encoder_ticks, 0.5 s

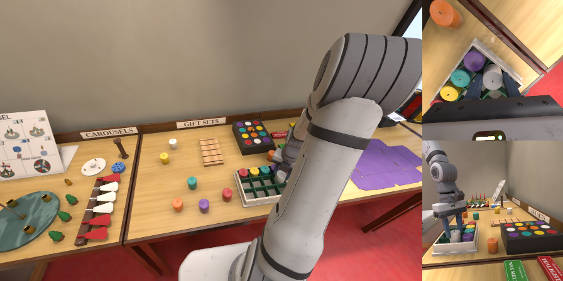R joints 33 20 129 -2 27 12, 401 -222 79, 4 -4 -100, -69 -73 0, 41. Torso joints 489. Base. Camera 5 139 705, 71 -10 -69, -14 -99 0
2419,2278,3518,2030,2358,2187,41,489,0,0,2048

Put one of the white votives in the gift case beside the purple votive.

2420,2306,3525,2027,2323,2189,56,489,0,0,2048
